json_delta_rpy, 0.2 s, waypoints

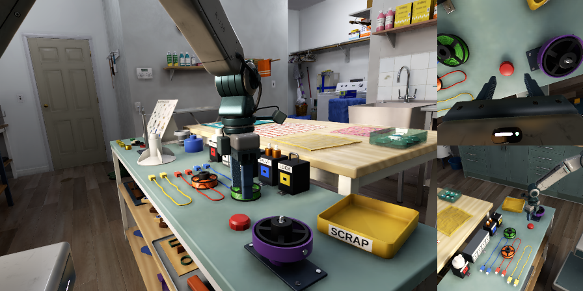R 513 167 97, 0 0 -100, -13 -99 0, 62. Base. Camera 291 -290 300, 35 91 -21, 93 -37 -6

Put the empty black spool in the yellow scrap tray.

{"arm": {"position": {"x": 3.1, "y": -40.1, "z": 10.9}, "rotation": {"roll": 0.0, "pitch": 0.0, "yaw": 5.0}}}
